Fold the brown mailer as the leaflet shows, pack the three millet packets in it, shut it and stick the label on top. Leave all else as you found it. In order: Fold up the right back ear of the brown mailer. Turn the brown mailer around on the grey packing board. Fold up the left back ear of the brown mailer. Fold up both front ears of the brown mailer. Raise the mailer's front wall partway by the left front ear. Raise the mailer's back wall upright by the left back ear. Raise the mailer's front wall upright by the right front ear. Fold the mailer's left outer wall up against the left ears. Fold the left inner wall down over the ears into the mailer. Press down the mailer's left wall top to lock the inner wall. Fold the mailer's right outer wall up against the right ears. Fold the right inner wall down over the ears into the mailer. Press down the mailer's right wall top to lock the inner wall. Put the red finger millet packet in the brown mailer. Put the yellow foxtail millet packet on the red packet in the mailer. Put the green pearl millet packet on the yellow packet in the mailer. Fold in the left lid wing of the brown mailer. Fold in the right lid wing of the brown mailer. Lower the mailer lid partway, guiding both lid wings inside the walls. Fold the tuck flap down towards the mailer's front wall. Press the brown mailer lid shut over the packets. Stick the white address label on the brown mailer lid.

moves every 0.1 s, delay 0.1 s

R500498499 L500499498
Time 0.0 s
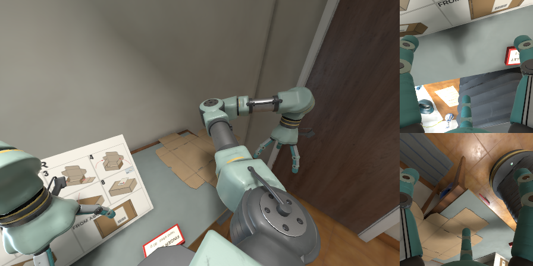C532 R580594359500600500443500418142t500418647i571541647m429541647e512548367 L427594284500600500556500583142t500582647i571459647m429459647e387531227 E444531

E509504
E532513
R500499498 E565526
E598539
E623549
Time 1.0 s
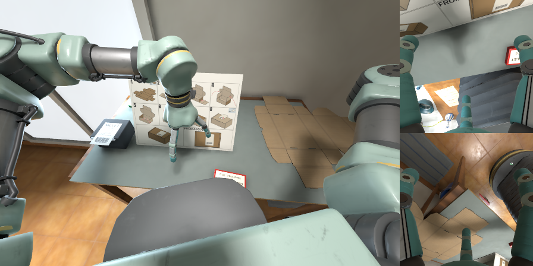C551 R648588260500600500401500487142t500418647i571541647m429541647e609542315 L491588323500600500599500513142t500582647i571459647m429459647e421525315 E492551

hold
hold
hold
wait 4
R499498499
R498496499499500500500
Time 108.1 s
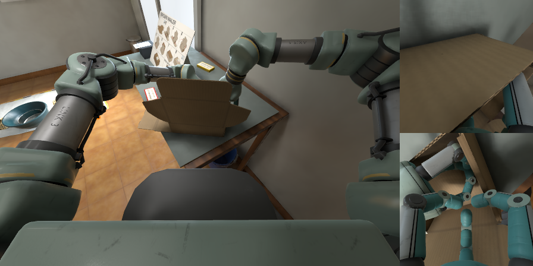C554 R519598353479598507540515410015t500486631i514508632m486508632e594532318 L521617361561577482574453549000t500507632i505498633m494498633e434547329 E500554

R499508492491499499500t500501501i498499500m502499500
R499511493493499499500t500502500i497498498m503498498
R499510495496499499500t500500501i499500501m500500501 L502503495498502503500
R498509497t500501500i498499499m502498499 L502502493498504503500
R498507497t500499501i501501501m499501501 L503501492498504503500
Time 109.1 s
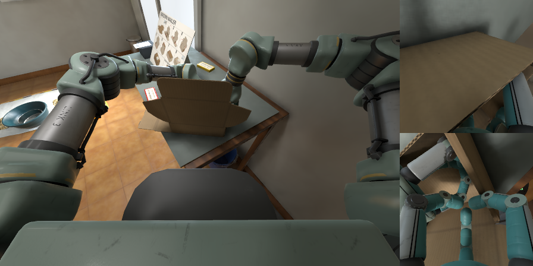C554 R520600351479598499539508408010t500487632i511506631m488507632e594534319 L522617360560578480576454547000t500507632i505498633m495498633e436547329 E500554

R498511498
R498513498t500498502i503502504
R498515498
R497516498i504502505
R497517497i505502506
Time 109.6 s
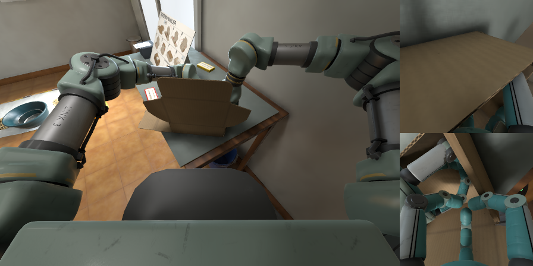C554 R520601351480598500539508408010t500486633i509506630m488507632e593534319 L522617360560578480575454547000t500507632i505498633m495498633e436547329 E500554

R497518497t500499500i506502507
R497518497i507502508
R497518497i508503509
Ri509503510
Rt500500499i510504511
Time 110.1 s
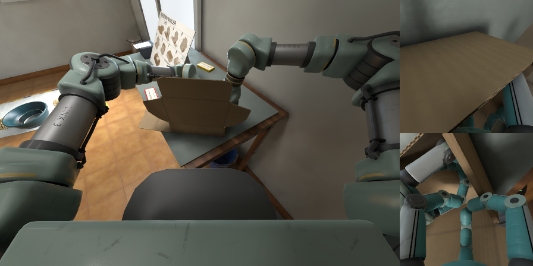C554 R520601352481598500540507408010t500485633i509506629m488507632e593534320 L522617361560578480575455548000t500507632i505498633m495498633e436547330 E500554

Ri511504511
Ri511504512
Ri512505512
Rt500501500i513505513
hold
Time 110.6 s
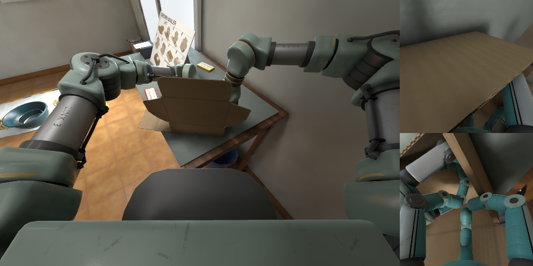C554 R520601352481598500540507408009t500486632i509506630m488507632e593534320 L522617361560578480575455548000t500507632i505498633m495498633e436547330 E500554

Ri514505513
Ri515506512
R498519497t500499501i516506512 L504500495
Ri516506512 L501500495
L499498496
Ri517506512 L496497497
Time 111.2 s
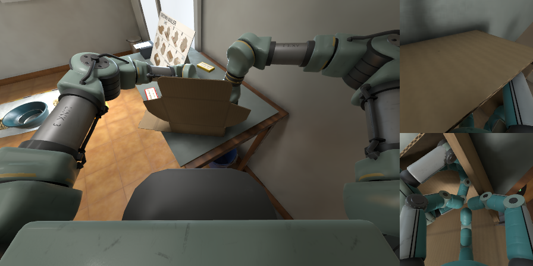C554 R520601352482598499540507408009t500487633i509505631m488507632e592534320 L521617360560578480575455548000t500507632i505498633m495498633e436547330 E500554

R499520498i517507512 L494496498
Ri518508512 L493496500
R499521498t500499500 L493497501
Ri519508512
Ri519509512 L497499501
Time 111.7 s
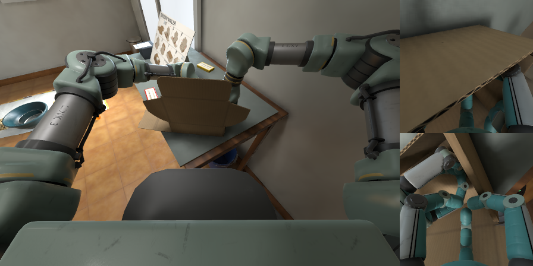C554 R519601352482598500540507409009t500486633i509505631m488507632e592534321 L519616360558579479577456547000t500507632i505498633m495498633e434546330 E500554

Rt500501499i520509512
Rt500501500
Ri520509512 L499500500t500490493i485508488m516508487
Ri521510512 Lt500495496i490504493m510505492
Lt500499499i496501498m504502497
Lt500500499i497501498m503502497
Ri521510512
L499500501i497501497
Ri521510512 L498500502
Lm503502497
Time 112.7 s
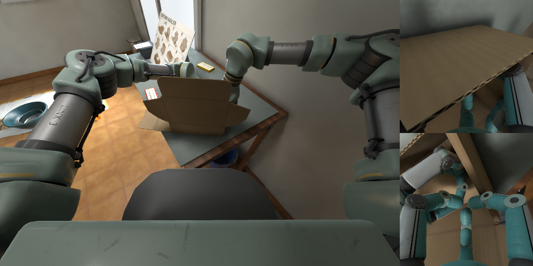C554 R519601352482598499540507409010t500486633i510506632m488507632e591534321 L519616360558579479577456547000t500509633i506497633m493497634e434546330 E500554

L499500501
Ri522510512
hold
L500500500i497502498
L495498501500500502500i498501498m503502497
L485493502501500505500t500502500i502499499m499500499
L472486503503500507500t500506500i507496500m493496499
L460478504504500509500t500515501i516491500m484491499e482467494
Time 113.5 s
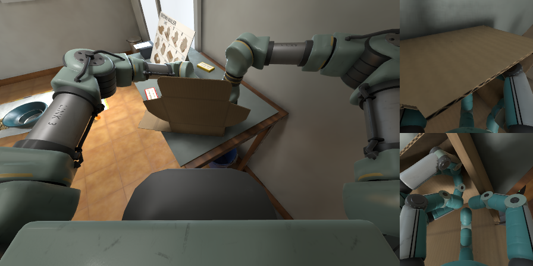C554 R519601352482598499540507409010t500486633i510506632m488507632e591534321 L517615361556580479578458546000t500509632i507497633m493497633e434545330 E500554

L453471505504500509500t500506500i508495500m492495500
Ri522510512 L452464505503501507500t500510500i510494500m490494500
L453462503504505504500t500513500i511493500m489493500
L452463500510514501500
Ri522511512 L452469496517523500500t500507500
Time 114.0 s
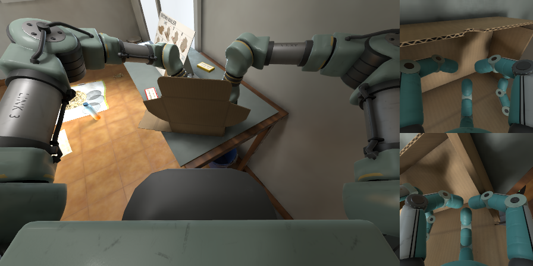C554 R519601352482598500540507409010t500486633i511506632m488507632e591534321 L498603363547587483583463543033t500525633i521488632m478489632e423530326 E500554

L453477493523531500500
L460486492524533500500
L470495493519527500500i499500500m501500500
L481501495513518500500i499500500
L491503498506509500500
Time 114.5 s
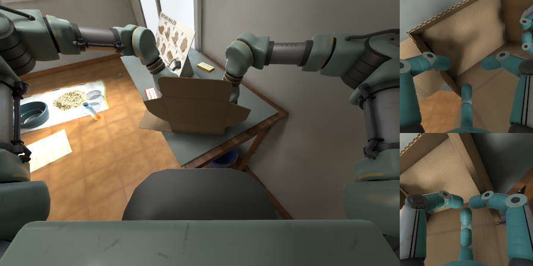C554 R519601352482598500540507409011t500486633i511506632m488507632e592534321 L479594361543590492590457496048t500532633i528484632m472484632e406523317 E500554

Ri521510512
L500500500
hold
hold
R501520497 L500506501500497500500
R501519497 L500511501500494500500e500502501
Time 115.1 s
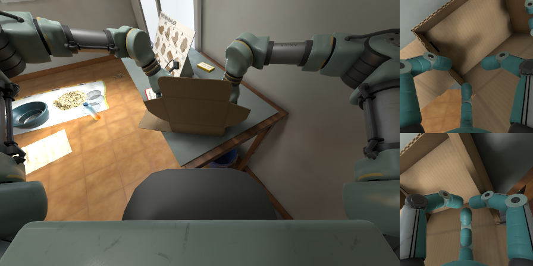C554 R519601352482598500540507409011t500486633i511507632m488507632e591534321 L477595360542590494589457486047t500532633i527484632m473484632e404523316 E500554

R501518497 L500515501
R501517497i520510512 L500514500
R501516497 L500512500
R502515498 L501510500
R503514498498499500500i519510511 L501507500
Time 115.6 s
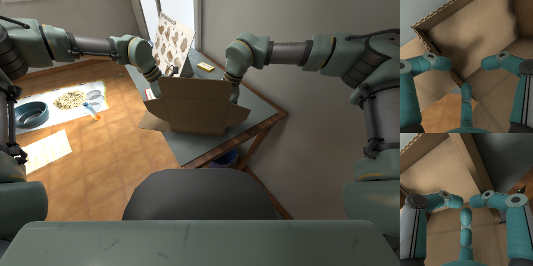C554 R519601352482598499540507409011t500486633i512506633m488507632e591534321 L476600360542590496590457491047t500532633i527484632m473484632e403525316 E500554

R504513499497499498500i518510511 L501508500m500499501
R505512499496500498500 L501508499i501499501m500498501
R506511499497500499500i517510510 L502507499m499497502
R507510499 Li503496503m498496502
Ri516509508 Lm498495503
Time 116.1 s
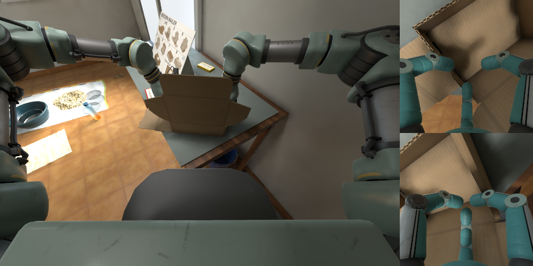C554 R519601352486599497541503409012t500486633i513507635m488507632e589533321 L477601360542591497590458491044t500532633i525487631m474487631e404526316 E500554

R506512499 Li504495503m497495503
R506515499 Li504494504m497495503
R505516499i517510508 L502507499m497494504
R505518498 Li505494504m496494504
R505518498i518510509
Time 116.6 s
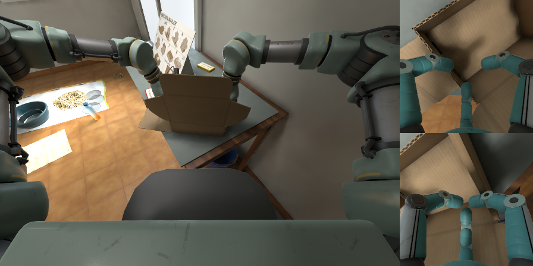C554 R520601352486599497542503409010t500486633i511506633m488507632e589533322 L477601360542591497590458491044t500532633i525485631m475485631e404525317 E500554

R505518498 Li507495504m494495504
R504518499i519511510 Li508495504m493495504
Li509495504m492495504
Ri520511511
R504517498i521511511 Li510495505m491495504
Ri522511512 Li511495505m490495504
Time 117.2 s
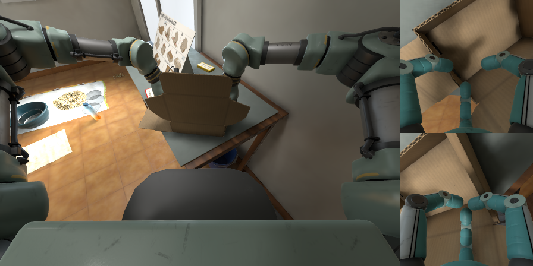C554 R520602352487599497542503409009t500486633i509506631m488507632e589533322 L477601361542591497590458491044t500532633i524484632m476484632e404526317 E500554

Ri522512512
Ri523512512 Li512495505m490495504
Ri523512513 Li512495504
Ri524512513
Ri524513513 Li512494504
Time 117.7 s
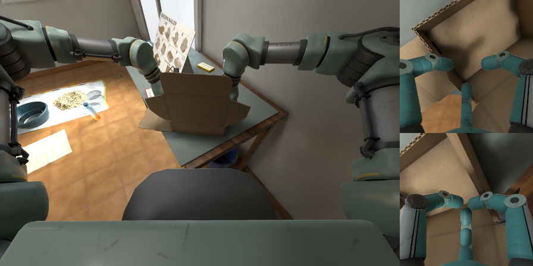C554 R520602352487599497542503409010t500486633i510506631m488507632e589533322 L477601361542591497590458491047t500532633i526485632m471484633e404525317 E500554

Li511494504m494496502
Ri525513513 Li510493504m495496502
hold
Lm496496502
R504516498t500497499i528515512m497502500 Li509492504m497497502
R500508499i529515512
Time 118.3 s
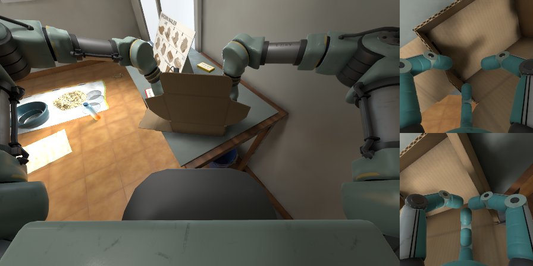C554 R520602352487599497542503409010t500486633i510506631m488507632e589533322 L477601361542591497590458491049t500532633i528485633m470483633e404525317 E500554

R497497501t500496500i530516512m497502500
R499487506500500503500i530516511 Lm498497502
R504480509501500504500 Lm499497501
R506483508502500504500i518509504 Li509492505
Ri507504501 Li509492505m500497501
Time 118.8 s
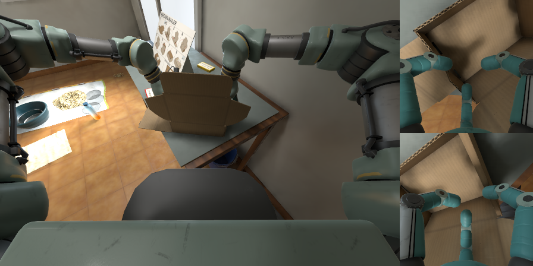C554 R519597354485599497542503409034t500482633i535519642m485509632e588531321 L477601360542591497590458491048t500532633i527485632m471484633e404525316 E500554

Ri484492494 Li510492505
Ri478489492
Ri481490492 Li511492505m499498501
Ri490494495 Lm499498501
hold
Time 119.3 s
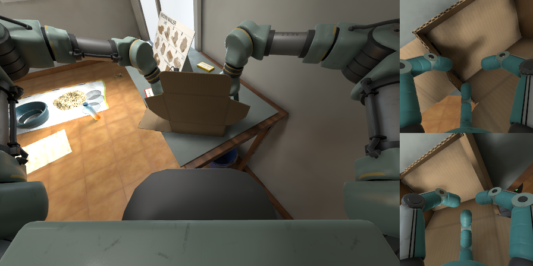C554 R519596354483599498542505409022t500482633i519511634m485509632e589530321 L477601360542591497590458491048t500532633i526484632m472483633e403525316 E500554

Lm500499501
R501500501 Li511492506
R501501501 Li512492506
hold
hold
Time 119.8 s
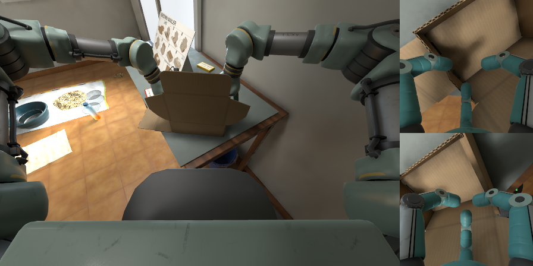C554 R519596354483599498542505409020t500482633i516509633m485509632e589531321 L477601360542591497590458491047t500532633i526484632m473484633e403525316 E500554

hold
R497499501503492500500
R493499502506482501500 Li513492506
R489498503510471501500
R486499504513463502500
R483504505514459502500
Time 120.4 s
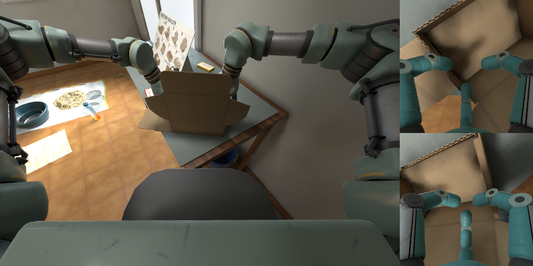C554 R517596355483598501556510418020t500482633i516509633m485509632e588530321 L477601360542591497590458491047t500532633i527485632m473484633e403525316 E500554

R482512506514459502500 Li513491506
R482531505511468501500 Lm498499501
R484546504508478501500
R487549502
R491541501502495501500 Li514491505m498499500
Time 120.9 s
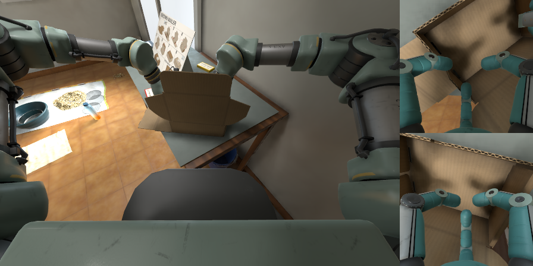C554 R510605358478597508589523460020t500482633i516509633m485509632e585536323 L477601360542591497590458491047t500532633i527485633m473484633e403525316 E500554

R495533501
R498529500 Li514490505
R500523500
R500515499 L499504500498500500500t500497500i505496504m502501501
R500507500 L497493500497497500500t500498500i498500500m503502499
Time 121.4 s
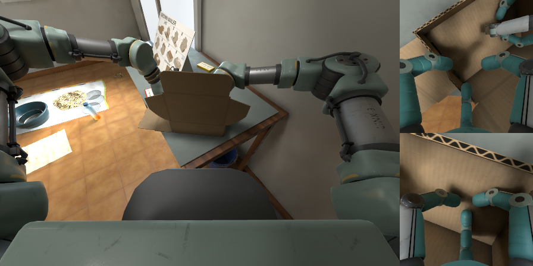C554 R507620358477597509590524464020t500482633i516509633m485509632e583546325 L477601360542591497590458491047t500532633i526485633m473484632e403525316 E500554

R500506499m499501501 L492481501496493502500t500494498i492504496m508505496
L481476503492481505500t500492496i486508492m513507493
Ri501501502m499502502 L469478504488469508500t500500501i501500500m499499501
Ri501501503 L460487505485461510500t500503502
Ri501502503m499503503 L456494506484458511500i507496504e495493494
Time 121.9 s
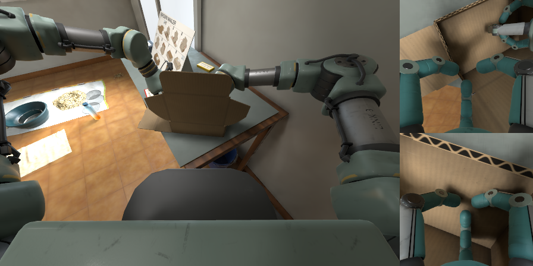C554 R508621358477597509590524464019t500482633i515508631m484508631e583546325 L471595360537593497592463511028t500525630i518490628m482490628e402520313 E500554

L454500507484458512500e493503497
Ri502502504m499503504 L451505508484458513500e492511500
Rm499504504 L447515508486463511500e489518501
Ri502502504 L444525508488469509500e486526501
L446538507493481506500e483535501
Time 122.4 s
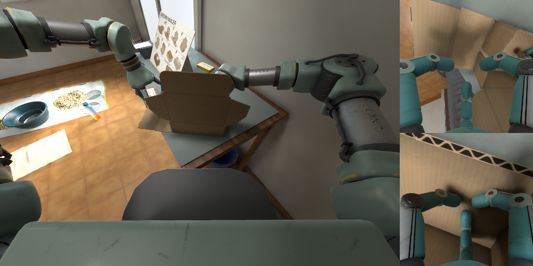C554 R508621358477597509590524465019t500482633i515509632m485508632e583546325 L450596364524597494571487570041t500529633i524486632m475486632e398521311 E500554

Rm498504504 L453546505e485537502
Ri503502504 L469546503
Rm498504504 L484538501
L495523500
hold
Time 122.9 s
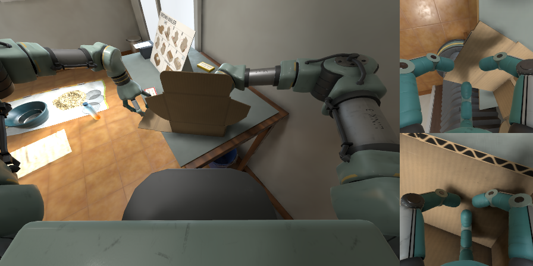C554 R508620358478597509590524464020t500482633i515509632m485509632e583546325 L433614366520597491558495581041t500529633i524486632m475486632e392534311 E500554

Rm497504504
hold
L501499499
Ri504501504
Rm496505504
hold
L502498499
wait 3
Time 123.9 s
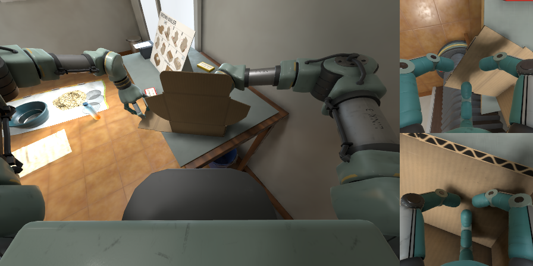C554 R508620358478597509590524464019t500482633i515509632m485509632e583546325 L433617366520598491559495581041t500529633i524486632m475486632e392535311 E500554

Ri505501504 L502507500
Rm495505504 L504513501
L508513500
L512507499
Rm495506504 L514501498
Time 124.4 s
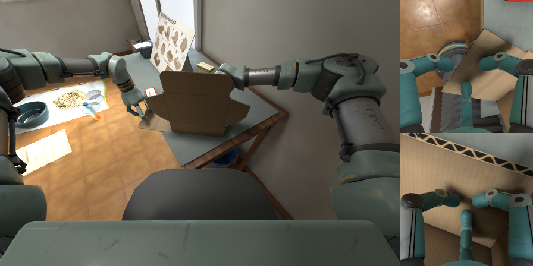C554 R508620358478597509590524464020t500482633i515509632m485509632e583546325 L434620366520598491559495581041t500529633i524486632m475486632e393537312 E500554

L513499498
Ri506501504 L510495498
L507491498
Rm494505504 L506486498i497502500
Rm494505504 L507481499
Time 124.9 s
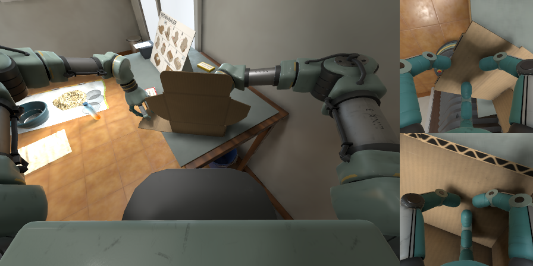C554 R508620358478597509590524464020t500482633i515510632m485509632e583546325 L438619366520598492559495581045t500529633i529483634m475486632e394536313 E500554

L510476498i494503498
Ri506500505 L514472498i492504498
L520469497i491505497
Ri507500505m494505505 L527470496i489506496
Ri506500504 L535474495i487507495
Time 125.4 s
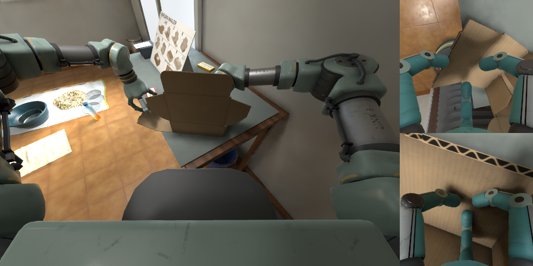C554 R508620358478597509590524464020t500482633i516509633m485510632e584546325 L441610365520598492558495581047t500529633i531482635m475486632e395531312 E500554

Rm493504505 L542481494i486508495
L546492493i487508496
Ri504502504 L541499494i492506499
Ri504503504 L518497497499500498500
Ri504504504 L492491500499500497500i501500503
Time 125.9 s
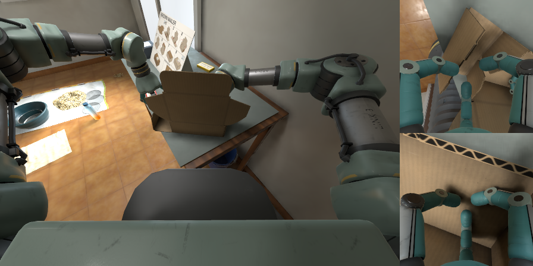C554 R507620358477597509590525465020t500482633i517506633m484509632e583546325 L457602364519598492559495581036t500529633i517490628m475486632e402526315 E500554

Ri504505504 L460488503499500497500i503499503e481498488
Ri504506504 L439488506499500497500i505497503e473501483
Ri504506503m493505505 L426495508500500496500i506496502e469506481
Ri504506503 L427504508500500495500i505497502
Ri503506503 L439520506499500495500i504498501
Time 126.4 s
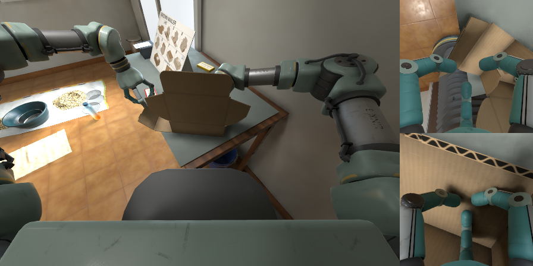C554 R507620358477597509590524465020t500482633i517507633m484510632e583546325 L437599366524597491558493581039t500529633i522487632m475486632e394526310 E500554

Ri503506503 L457530504499500495500
Ri503507503 L477526502
L490514500
Ri502507503m492503505
L501499499
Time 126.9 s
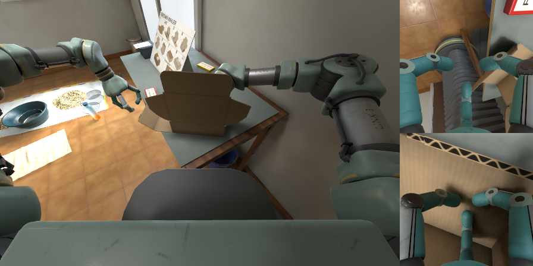C554 R508620358477597509590524465021t500482633i517508633m484510632e583546325 L423608367530595490558491581042t500529633i525486633m475486632e388534307 E500554

hold
Rm493502506
hold
L502502499
Ri502506503 L504518498500499500500
Ri501506503 L508534497
L512529497
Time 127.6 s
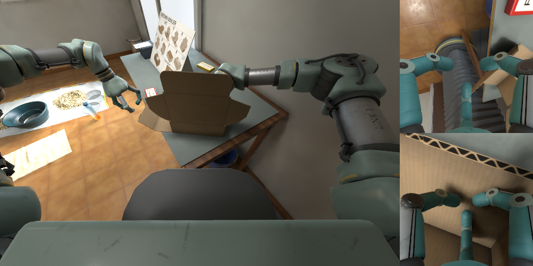C554 R508620358477597509590524465021t500482633i517509633m484510633e583546325 L423610367530595490558491581042t500529633i525486633m475486632e387535307 E500554

Rm492502505 L515512497
L517493497
L518485497
L519483497
Ri501505502 L520485497
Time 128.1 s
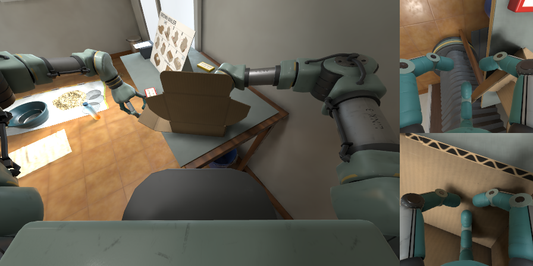C554 R508620358477597509590524465021t500482633i516510633m484510633e583546325 L429615366530595490557491582042t500529633i525486633m475485632e388538309 E500554

Rm493502505 L521487497
L523490497m500501501
L528494496
L534499496
Rm493501505 L535509496e516503512
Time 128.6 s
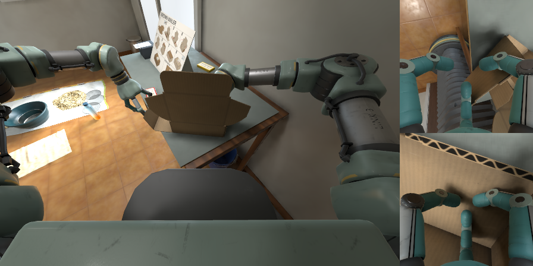C554 R508620358477597509590524465021t500482633i516510633m484510633e583546325 L438610365530595490557491582041t500529633i525486633m475485633e391535310 E500554

L534517495e517506513
L529522496
L524522496
L519516497
Ri501504502 L515510497
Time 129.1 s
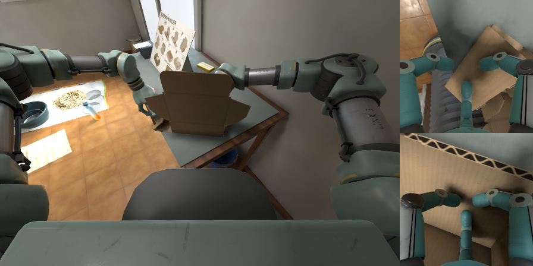C554 R508620358477597509590524465021t500482633i516510633m484509633e583546325 L451617364530595490557491582041t500528632i525486633m475486633e396537314 E500554

L513504498
L510500498500500498500t500502501i501499500m499499500
L506494497499500490500
L502487496497499480500t500505502i502499500m498499500
L499481497496498470500
